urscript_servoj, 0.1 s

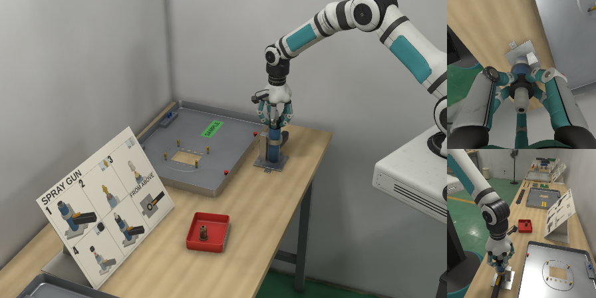R joints 0 52 78 0 50 57, 700 0 172, 0 0 -100, 55 -84 0, 35, tips 0 -25 145, 24 -8 146, 15 21 145, -15 21 146, -24 -8 146. Torso joints 851. Camera -486 1318 1191, 62 -57 -54, -67 -74 -1
servoj([0.0013, 0.9059, 1.3642, -0.0010, 0.8676, 0.9932])
rq_move(198)
set_thumb([0.000, -0.025, 0.145])
set_index([0.024, -0.008, 0.146])
set_middle([0.015, 0.021, 0.145])
set_ring([-0.015, 0.021, 0.146])
set_little([-0.024, -0.008, 0.146])
set_torso([0.851])

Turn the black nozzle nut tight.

servoj([0.0017, 0.8984, 1.3728, 0.0015, 0.8641, 1.4453])
rq_move(222)
set_thumb([0.000, -0.006, 0.135])
set_index([-0.003, 0.001, 0.129])
set_middle([-0.003, -0.002, 0.128])
set_ring([0.002, -0.004, 0.128])
set_little([0.005, 0.002, 0.127])
